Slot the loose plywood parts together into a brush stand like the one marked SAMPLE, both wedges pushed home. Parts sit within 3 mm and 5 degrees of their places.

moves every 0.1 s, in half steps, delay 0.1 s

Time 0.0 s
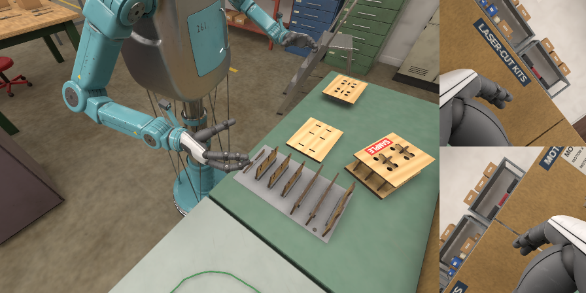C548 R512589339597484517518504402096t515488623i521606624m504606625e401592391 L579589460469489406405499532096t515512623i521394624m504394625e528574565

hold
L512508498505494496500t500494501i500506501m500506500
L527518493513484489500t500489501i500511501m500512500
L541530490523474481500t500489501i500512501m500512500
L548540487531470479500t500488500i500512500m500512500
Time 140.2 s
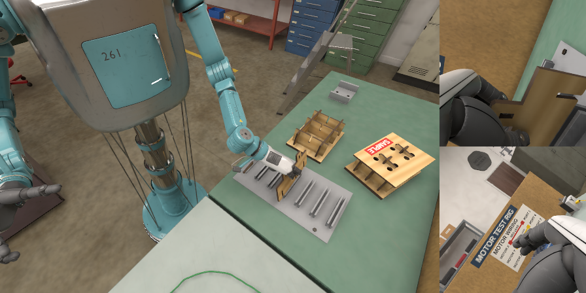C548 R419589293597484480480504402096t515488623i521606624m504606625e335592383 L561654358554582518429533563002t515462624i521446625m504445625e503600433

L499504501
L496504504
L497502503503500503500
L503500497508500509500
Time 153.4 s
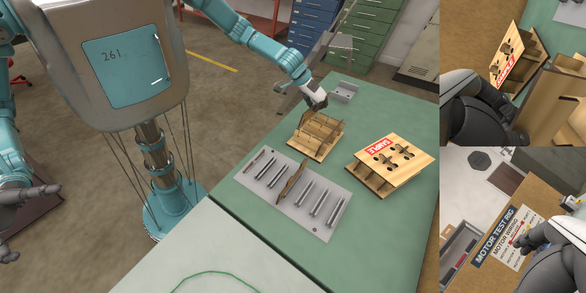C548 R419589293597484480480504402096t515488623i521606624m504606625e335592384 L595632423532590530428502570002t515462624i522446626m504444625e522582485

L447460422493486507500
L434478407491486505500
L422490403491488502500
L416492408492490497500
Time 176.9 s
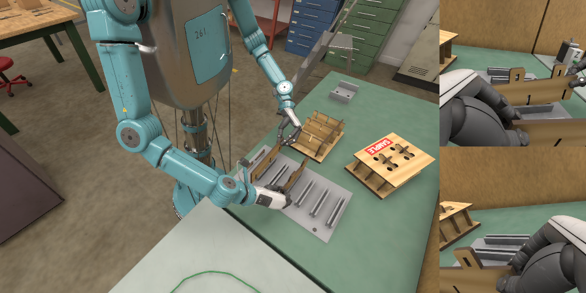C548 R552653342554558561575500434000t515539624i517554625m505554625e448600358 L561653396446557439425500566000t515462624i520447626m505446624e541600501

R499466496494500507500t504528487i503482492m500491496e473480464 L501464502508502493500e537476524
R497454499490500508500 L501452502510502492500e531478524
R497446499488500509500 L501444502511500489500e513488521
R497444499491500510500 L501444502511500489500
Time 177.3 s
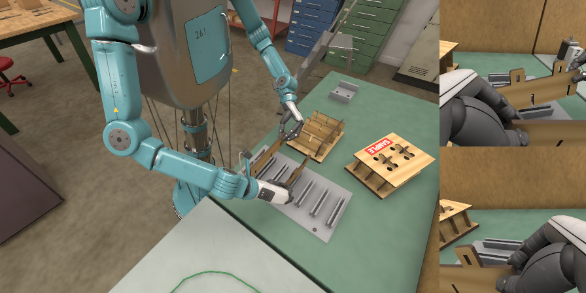C548 R551646341551564558575500434000t516539624i519554625m504554625e443597351 L562646396449564443426500567000t515462624i520447626m505446624e547596506

R497444499491502510500 L503444503511500489500
R497444497489502511500t502528487 L504444505512500491500
R490448497489500511500 L505444507513500490500
R487448499489500511500 L506444510513500489500
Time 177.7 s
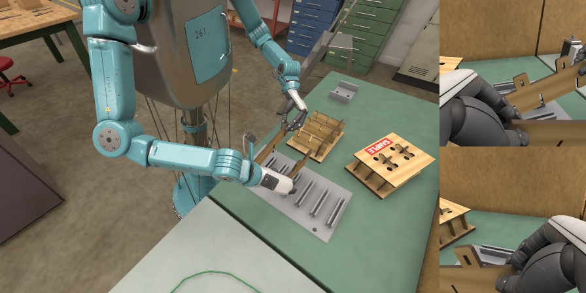C548 R550634341546572552575500434000t516539624i519554625m504554625e439594348 L563634397454573449425500567000t515462624i520447626m505446624e546596508

R477450503489500511500 L510444515514500486500
R470452505487500511500 L511444522516500485500
R462456508487500511500 L513442527516500487500
R456458509489500511500 L514444529516500487500
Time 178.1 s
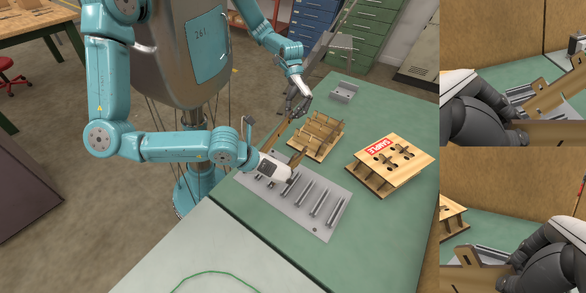C548 R545624341540580545575500433000t516539624i519554625m504554625e436592345 L565622401462582457425500566000t515462624i520447626m505446624e549594509

R452458510489498511500 L516444530516502485500
R451458511489498511500 L517442532517502484500
R451458511487500511500t501528487 L517442532517500484500
R450458509487500511500 L516444530516500487500
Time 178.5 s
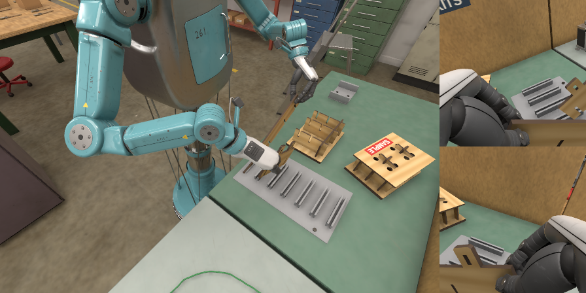C548 R534616343533587537575500433000t516539624i519554625m504554625e429588343 L569611408472590468425500567000t515461624i520447626m505446624e556589511

R451460511489498511500 L514446529516500487500
R451460511489498511500 L514452529516500487500
R451460511487500511500 L511464522512500491500
R450458509487500511500 L507476512507502495500
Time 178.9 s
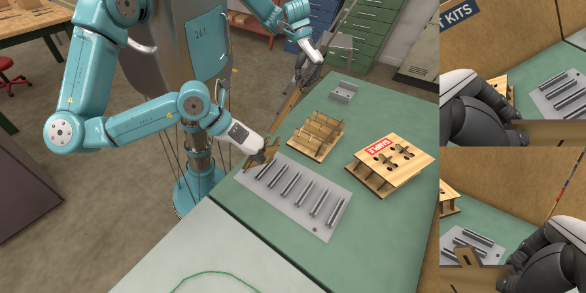C548 R523607345526592529575500434000t516539624i519554625m504554625e422582339 L572600415481596478425500566000t515461624i520447626m505446624e562583510

R452460510489500511500 L502488506503502497500
R459466510491500510500 L501496502501500497500
R474480506494500507500
hold
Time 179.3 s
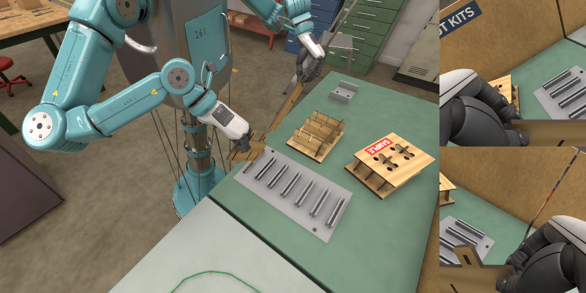C548 R514600346520596521574500433000t516539624i519554625m504554625e418576335 L573598416483597480425501567000t515461624i520447626m505446624e564581510

hold
hold
Rt500528487m500492496
Re497488499 L500502500e499492503
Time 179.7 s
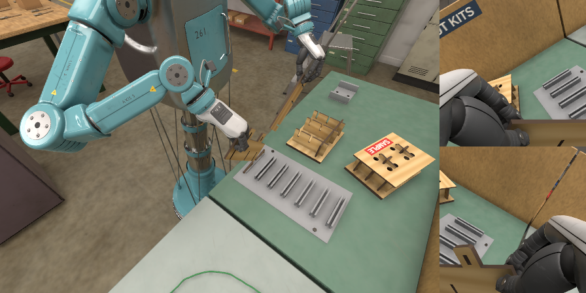C548 R513600346519596521574500433000t516539624i519554625m504554625e417575335 L573598416483597480425500567000t515461624i520447626m505446624e564581510

R500500500e493482505 Le494484507
Re491478510 Le488478509
Re491476514 Le486476508
Re491474514 Lt506471487m500507497e486474508
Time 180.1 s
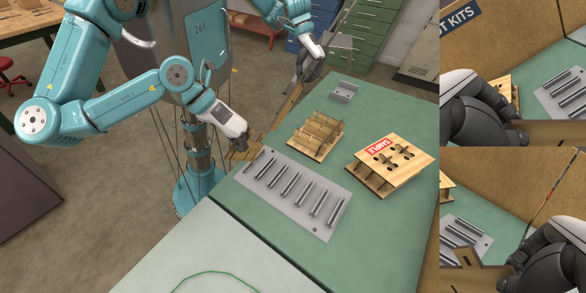C548 R513599346519596521575500433000t515539624i519554625m503554625e416572336 L573598416483597481425500567000t515461624i520447626m505446624e563578511

Re493476514 L500500500e486474508
R500500500e494480511 Le490478506
Re495484509 L500498500e491482504
R500498500 Le494490502
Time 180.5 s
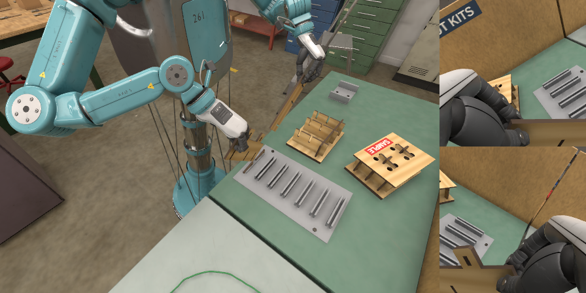C548 R513600346519596521574500433000t515539624i519554625m503554625e415567338 L573598416483597481425500567000t515461624i520447626m504445625e560573513

hold
hold
hold
hold
R494494500499500503500
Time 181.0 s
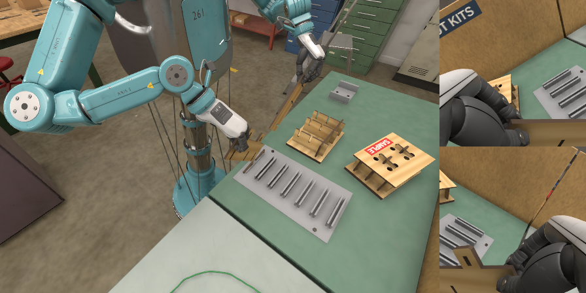C548 R513600346519596521575500433000t515539624i519554625m503554625e414566339 L573598416483597481425500567000t515461624i520447626m504445625e559572513

R488490503497500503500
R490492502
R496496501
hold
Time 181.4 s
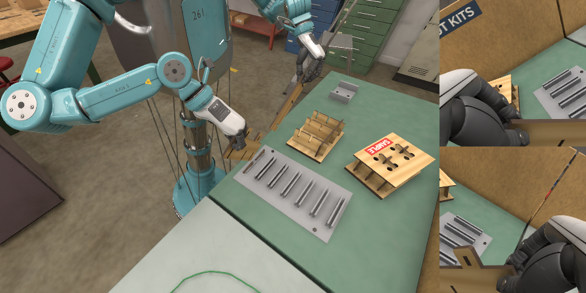C548 R511598347517597520575500433000t515539624i519554625m503554625e414565339 L573598416483597480425500567000t515461624i520447626m504445625e559572513

L500500500
hold
B498501496
B494503490
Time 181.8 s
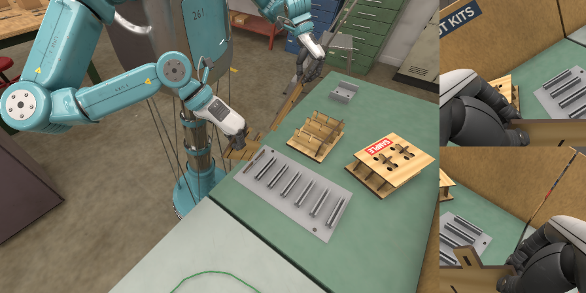C548 R511598347517597520575500433000t515539624i519554625m503554625e414565338 L573598416483597480425500567000t515461624i520447626m504445625e559572513

B489505483
B484507476
B480509469
B477511463
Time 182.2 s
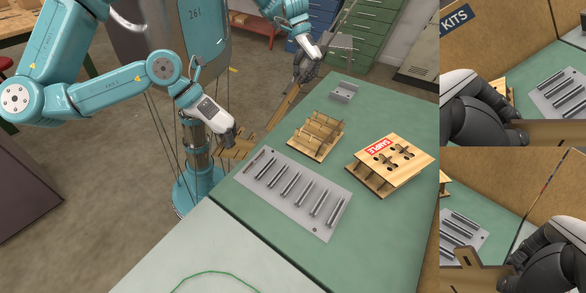C548 R506598348518597519572500431000t515539624i519554625m503554625e406565345 L570598415482597481428500569000t515461624i520447626m504445625e560572513

Rt500528487 B473513456
B469515450
B466517445
B463519440
